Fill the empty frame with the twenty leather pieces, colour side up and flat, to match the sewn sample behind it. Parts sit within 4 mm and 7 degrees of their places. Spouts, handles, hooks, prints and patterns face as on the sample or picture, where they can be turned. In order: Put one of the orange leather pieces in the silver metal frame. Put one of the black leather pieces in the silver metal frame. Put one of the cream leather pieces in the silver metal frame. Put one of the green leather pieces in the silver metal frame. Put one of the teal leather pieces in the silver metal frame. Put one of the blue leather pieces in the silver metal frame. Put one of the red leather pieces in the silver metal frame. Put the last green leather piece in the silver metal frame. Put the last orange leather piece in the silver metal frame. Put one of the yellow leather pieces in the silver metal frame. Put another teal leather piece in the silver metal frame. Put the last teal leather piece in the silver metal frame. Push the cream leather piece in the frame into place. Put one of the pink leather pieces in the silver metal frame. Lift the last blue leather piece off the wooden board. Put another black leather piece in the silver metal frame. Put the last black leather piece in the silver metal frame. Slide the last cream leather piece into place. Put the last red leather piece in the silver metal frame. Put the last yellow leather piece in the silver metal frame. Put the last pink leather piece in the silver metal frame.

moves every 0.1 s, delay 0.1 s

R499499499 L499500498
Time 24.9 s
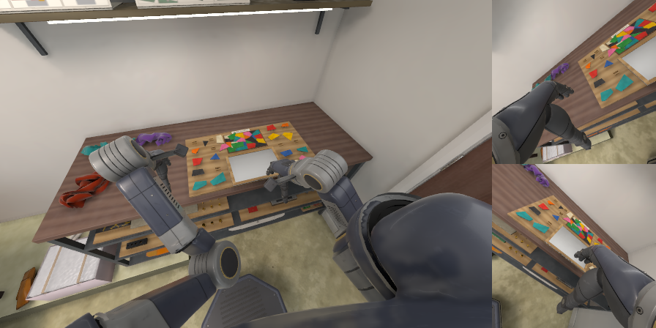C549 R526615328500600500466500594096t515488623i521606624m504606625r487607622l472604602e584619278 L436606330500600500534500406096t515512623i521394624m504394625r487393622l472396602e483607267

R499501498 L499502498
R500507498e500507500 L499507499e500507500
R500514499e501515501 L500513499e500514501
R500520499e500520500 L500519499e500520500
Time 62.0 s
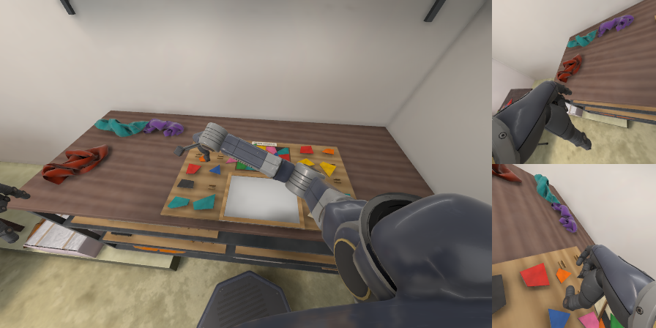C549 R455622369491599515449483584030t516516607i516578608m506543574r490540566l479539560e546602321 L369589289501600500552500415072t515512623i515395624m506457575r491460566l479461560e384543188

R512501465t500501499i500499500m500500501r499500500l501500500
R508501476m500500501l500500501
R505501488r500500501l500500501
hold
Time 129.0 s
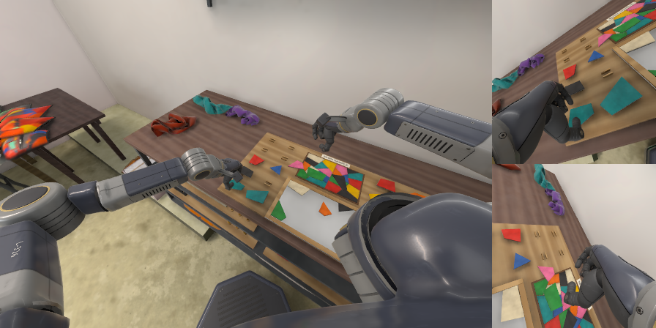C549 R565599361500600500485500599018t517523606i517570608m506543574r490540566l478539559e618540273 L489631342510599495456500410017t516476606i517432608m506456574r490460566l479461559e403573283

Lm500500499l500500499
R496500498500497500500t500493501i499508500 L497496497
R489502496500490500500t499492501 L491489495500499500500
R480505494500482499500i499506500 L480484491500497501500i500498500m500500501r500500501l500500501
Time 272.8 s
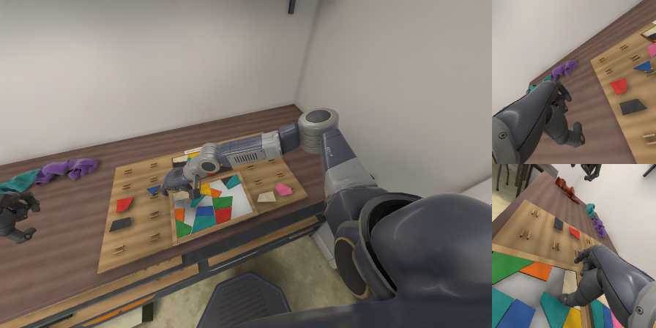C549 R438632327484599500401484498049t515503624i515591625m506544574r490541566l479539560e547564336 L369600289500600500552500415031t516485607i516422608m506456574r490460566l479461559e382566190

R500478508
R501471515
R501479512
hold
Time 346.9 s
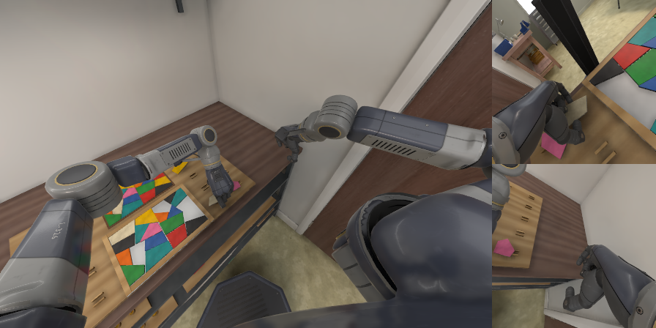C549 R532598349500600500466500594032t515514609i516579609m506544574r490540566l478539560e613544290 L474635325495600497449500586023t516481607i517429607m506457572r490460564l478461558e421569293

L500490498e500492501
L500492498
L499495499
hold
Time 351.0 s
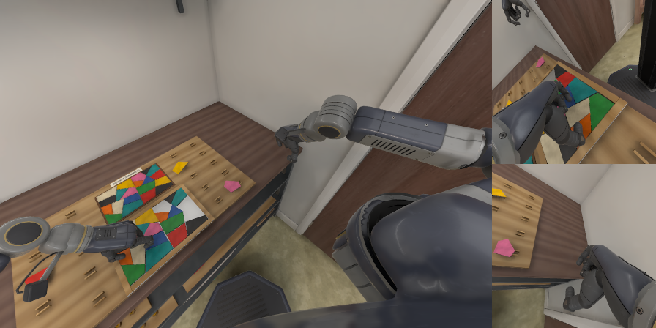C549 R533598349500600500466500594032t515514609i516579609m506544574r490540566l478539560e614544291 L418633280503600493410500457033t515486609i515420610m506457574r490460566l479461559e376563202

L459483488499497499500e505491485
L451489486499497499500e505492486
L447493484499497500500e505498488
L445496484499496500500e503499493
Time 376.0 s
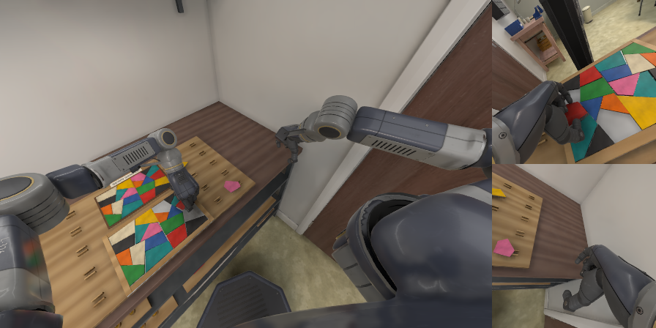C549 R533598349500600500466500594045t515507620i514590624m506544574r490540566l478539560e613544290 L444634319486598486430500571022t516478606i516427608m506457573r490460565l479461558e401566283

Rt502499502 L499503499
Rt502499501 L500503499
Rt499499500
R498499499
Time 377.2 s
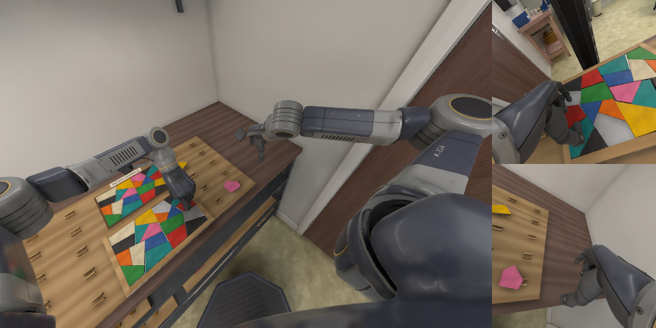C549 R506603357498600503466497594050t515502625i515590625m506544574r490540566l478539560e593545317 L441630318487598488420497560029t515484607i516422608m506457573r490460565l478461558e395563277

R442511517503500501500e444512532 L469479486506464502500e462485448
R442512517504500501500e443512526 L465479485506462502500e466485440
R442512517504500501500e443513520 L464481485506461502500e472486436
R443513517503500501500e443514514 L463483485506460501500e480485437
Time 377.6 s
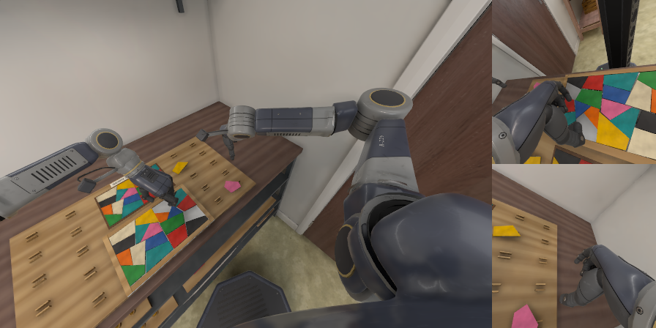C549 R480609366498600507466492594050t515502625i515590625m506544574r490540566l478539560e570550331 L429621313490599490401491511031t516485608i516421608m506457574r490460566l478461559e379556255

R443513518503500502500e442515509 L462483485505460501500
R444514518503499502500e442516504 L462484484505460501500
R445515518503499501500e443514498 L463485484505461501500
R446516518503500501500e441517493 L463486484504461501500
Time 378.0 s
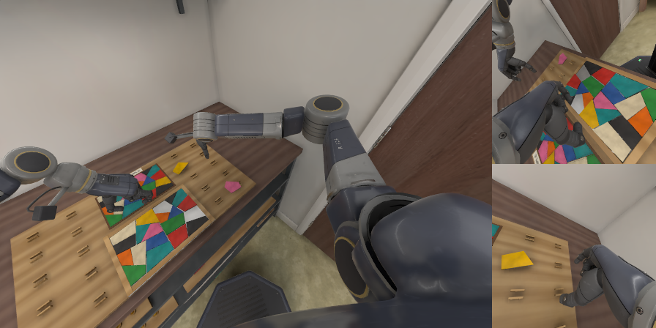C549 R452616375496599511465488593050t515502625i515590625m506544574r490540566l478539560e538558335 L410613306493600494417491445031t516485608i516421608m506457574r490460566l478461559e374546220

R451516516503500502500e446517489 L463486484504460500500
R460517514503500502500e454516486 L463487484504460500500e513486456
R473515511 L463487485503460500500e512495461
R484514506502500501500 L463487485503460499500e512499467
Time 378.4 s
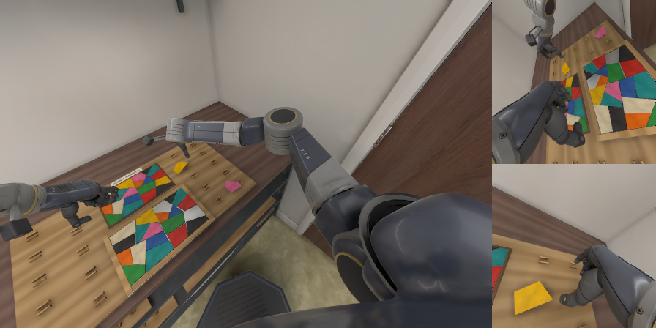C549 R433622381495599514465485593050t515502625i515590625m506544574r490540566l478539560e521562331 L396608300496600496457495410031t516485608i516421608m506457574r490460566l478461559e378540203

R494508503 L463487485503460499500e512497472
R500502501 L464488485502461499500e510499478
L467489486502465499500e507503485
L471491488502469499500e504504491
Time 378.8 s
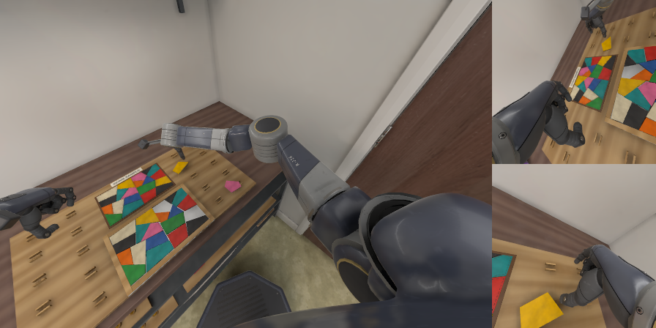C549 R428626382494599516466483592050t515502625i515590625m506544574r490540566l478539560e515565329 L377602292499600499522499402031t516485608i516421608m506457574r490460566l478461559e384540189

L478493491501476499500e501501498
L486495494500483499500e499501500
L493497497500491500500e499501500
Le499501501
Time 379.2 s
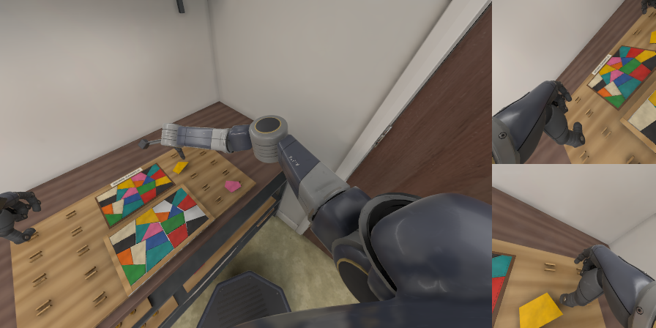C549 R428626383494599516466483592050t515502625i515590625m506544574r490540566l478539560e516565329 L368600289501600501551500414031t516485608i516421608m506457574r490460566l478461559e385540187

hold
L502499499
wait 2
R502499500 L502499499
R503499500
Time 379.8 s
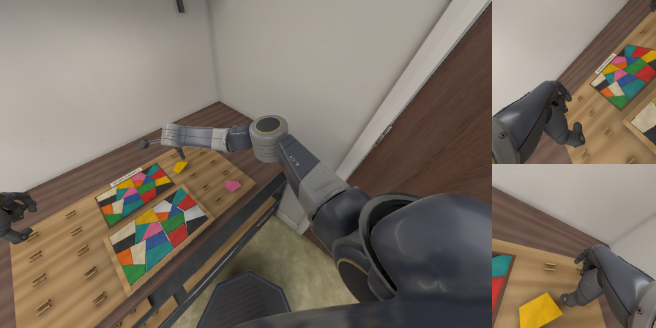C549 R428626383494599516466483592050t515502625i515590625m506544574r490540566l478539560e516565329 L368599289501600500552500415031t516485608i516421608m506457574r490460566l478461559e385540187

L502499499
hold
hold
R500505499
R500511499
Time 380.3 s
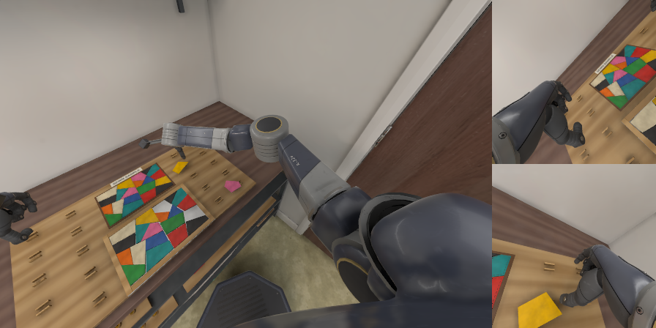C549 R428626383494599516466483592050t515502625i515590625m506544574r490540566l478539560e516565329 L368599289501600500552500415031t516485608i516421608m506457574r490460566l478461559e385540187

R501511499
R501508499
hold
hold
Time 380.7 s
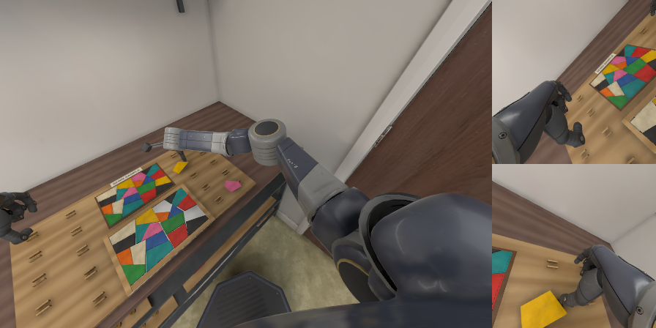C549 R428631383494599516466483592050t515502625i515590625m506544574r490540566l478539560e515568328 L368599289501600500552500415031t516485608i516421608m506457574r490460566l478461559e385540187

hold
R501499499
R501500496
R500500493
R500499491
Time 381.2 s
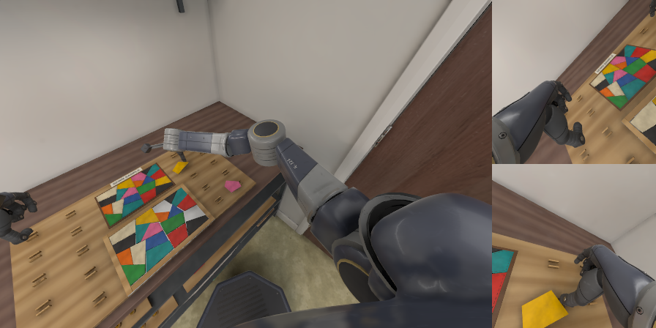C549 R428631382494599516466483592050t515502625i515590625m506544574r490540566l478539560e515568328 L368599289501600500552500415031t516485608i516421608m506457574r490460566l478461559e385540187

R499499491
R499499491
R500499491
R500499491
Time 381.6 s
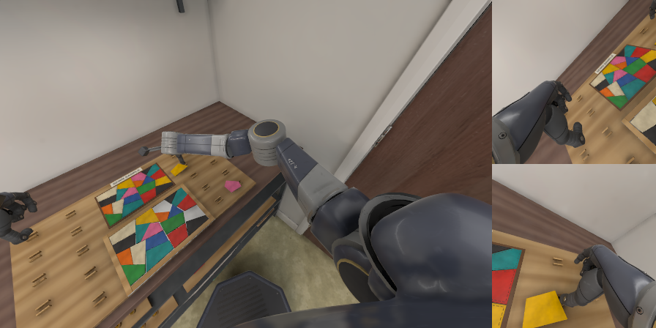C549 R427631378494599516466483592050t515502625i515590625m506544574r490540566l478539560e515567328 L368599289501600500552500415031t516485608i516421608m506457574r490460566l478461559e385540187

R500499492500500501500
R500499495
R501499498
R501495499
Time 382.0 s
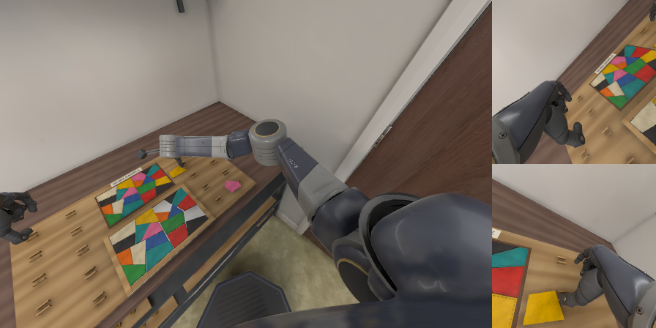C549 R426631376494599516466483592050t515502625i515590625m506544574r490540566l478539560e515567328 L368599289501600500552500415031t516485608i516421608m506457574r490460566l478461559e385540187

R503489500
R511478503e510486506
R517472505e518482508
R514480504
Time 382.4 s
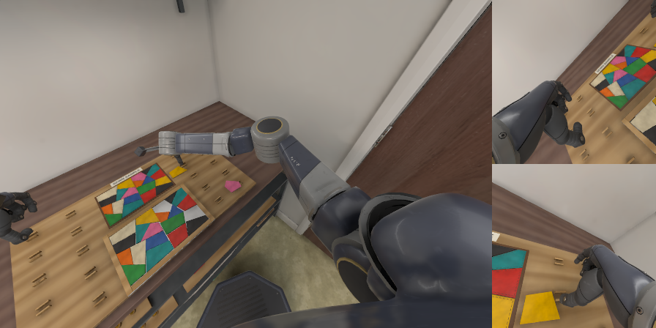C549 R429625377494598516466483592050t515502625i515590625m506544574r490540566l478539560e520563331 L368600289501600500553500415031t516485608i516421608m506457574r490460566l478461559e385540187

hold
hold
hold
R501499499
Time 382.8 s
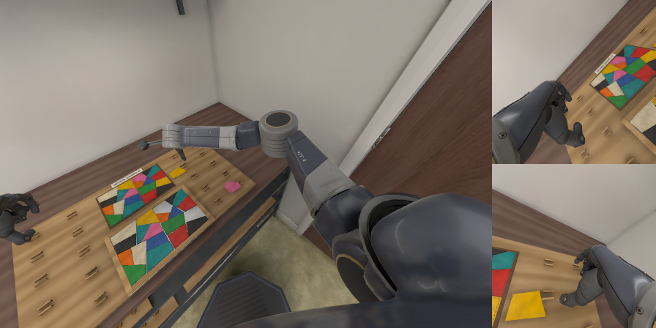C549 R431623377494599516466483592050t515502625i515590625m506544574r490540566l478539560e521563331 L368601289501600500552500415031t516485608i516421608m506457574r490460566l478461559e385541187

hold
hold
hold
hold
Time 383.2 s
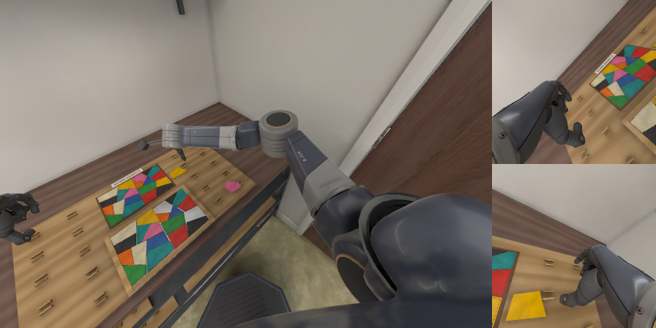C549 R431623377494599516466483592050t515502625i515590625m506544574r490540566l478539560e521563331 L368601289501600500552500415031t516485608i516421608m506457574r490460566l478461559e385541187

R505497494500493498500
R508495488501485496500
R513494482501476494500
R517495476500468492500e535492508
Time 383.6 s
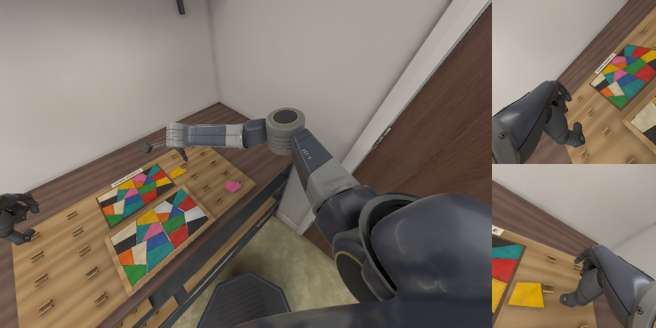C549 R433622374496599516451484586050t515502625i515590625m506544574r490540566l478539560e525562332 L368601289501600500552500415031t516485608i516421608m506457574r490460566l478461559e385541187

R519496472500463491500e535489507
R519497470500461491500e533491505
R520498469499459491500e528497503
R520497469498459491500
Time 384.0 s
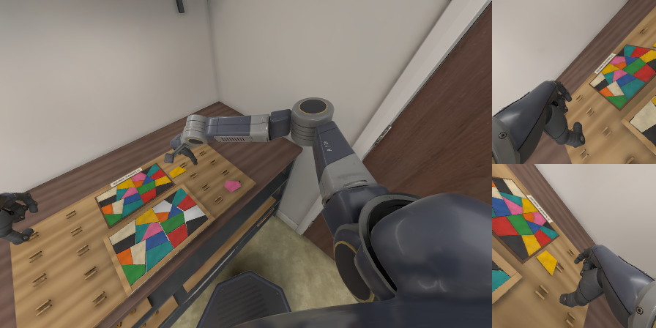C549 R442619360501599515408495539050t515502625i515590625m506544574r490540566l478539560e543557336 L368600289501600500552500415031t516485608i516421608m506457574r490460566l478461559e385540187

R520500468497459490500
R520502468496459490500
R520503468496458491500e502515499
R520505469496459491500e496511499
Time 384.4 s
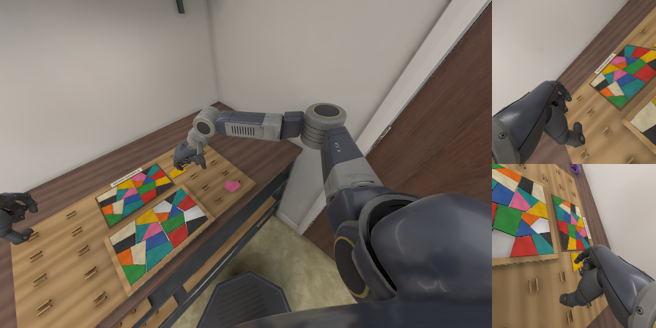C549 R450620348506599514401508486050t515502625i515590625m506544574r490540566l478539560e548561336 L368600289501600500552500415031t516485608i516421608m506457574r490460566l478461559e385541187

R517508472495463492500e489510499
R514511477495468493500e486509499
R510512485496476494500
R506510492497484496500
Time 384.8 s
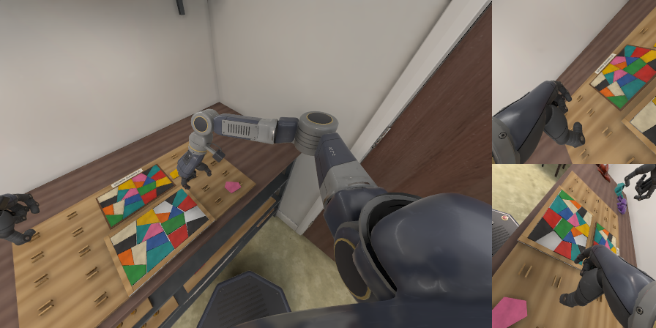C549 R457625337511599512425516435050t515502625i515590625m506544574r490540566l478539560e544566335 L368601289501600500552500415031t516485608i516421608m506457574r490460566l478461559e385541187

R503506496499491498500
R502502499500497499500
hold
R501499499
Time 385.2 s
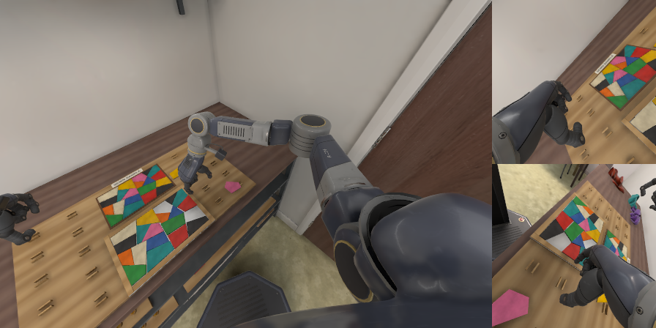C549 R457627336512599512431517429050t515502625i515590625m506544574r490540566l478539560e542567335 L368601289501600500552500415031t516485608i516421608m506457574r490460566l478461559e385541187

hold
hold
hold
R500500499
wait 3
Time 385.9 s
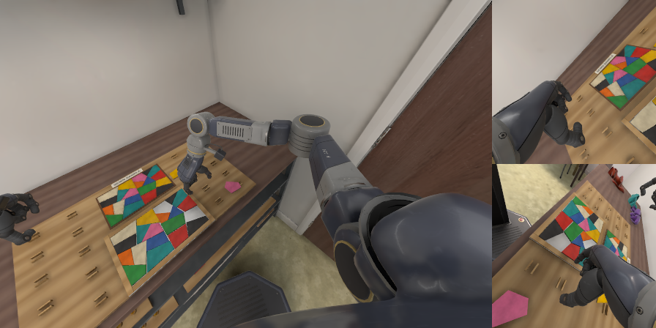C549 R457627336512599512431517429050t515502625i515590625m506544574r490540566l478539560e541567335 L368601289501600500552500415031t516485608i516421608m506457574r490460566l478461559e385541187

R502505499
R503510498
R503510498
R501508499
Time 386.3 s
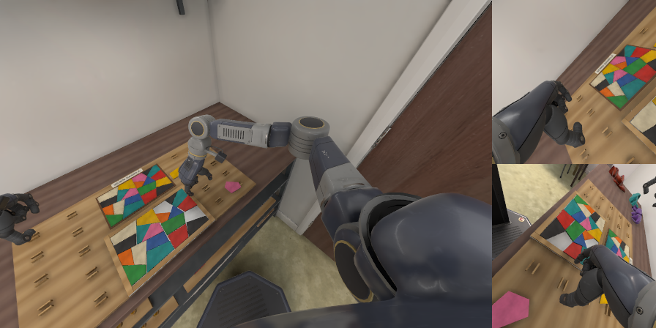C549 R458630336512599512431517430050t515502625i515590625m506544574r490540566l478539560e542569335 L368601289501600500552500415031t516485608i516421608m506457574r490460566l478461559e385541187

R501504499
hold
R500499498
R499499497
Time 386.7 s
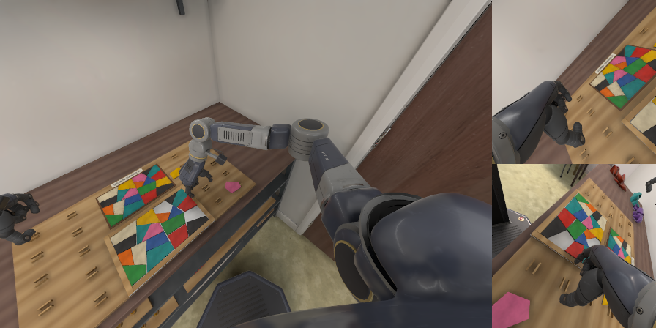C549 R457632336512599512431517430050t515502625i515590625m506544574r490540566l478539560e542570334 L368601289501600500552500415031t516485608i516421608m506457574r490460566l478461559e385541187

R498499496
R498500497
R499501498
R501501499
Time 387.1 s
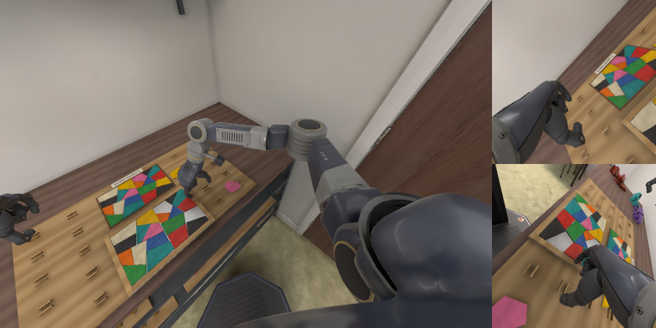C549 R456632335512599512431517430050t515502625i515590625m506544574r490540566l478539560e540570334 L368601289501600500552500415031t516485608i516421608m506457574r490460566l478461559e385541187

R501501499
R501500498
Ri501501501
R501499499
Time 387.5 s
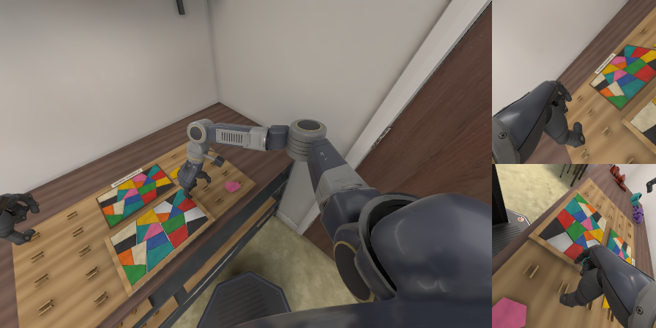C549 R456632334512599512431517430050t515502625i515591625m506544574r490540566l478539560e540571334 L368601289501600500552500415031t516485608i516421608m506457574r490460566l478461559e385541187

R501495500
R500489501e499492501
R495479506e493487501
R490472511e484484501
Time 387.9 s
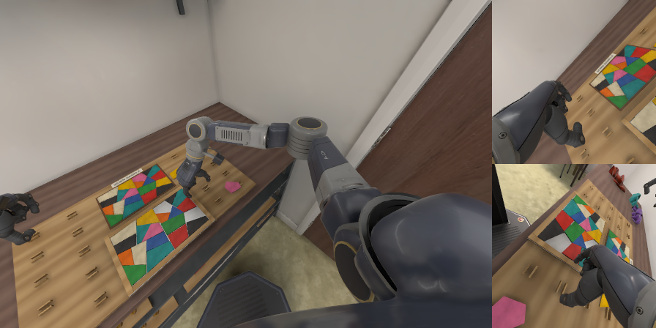C549 R455627336512599512431517430050t515502625i516591626m506544574r490540566l478539560e539568335 L368601289501600500552500415031t516485608i516421608m506457574r490460566l478461559e384541187

R492480508
R497493503
R501499500
hold
